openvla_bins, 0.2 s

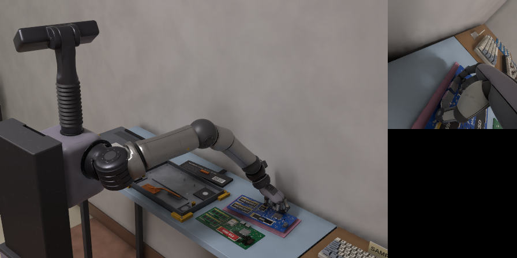R 293 291 1701, 7 84 54, 78 29 -55, 20, tips 14 16 91, 14 62 91, 5 37 57, -8 34 52. Base. Camera 991, 3 -90 -43

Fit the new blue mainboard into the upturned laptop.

128 125 127 134 130 124 18 128 128 128 128 128 128 128 128 127 128 128 128 128 128 128
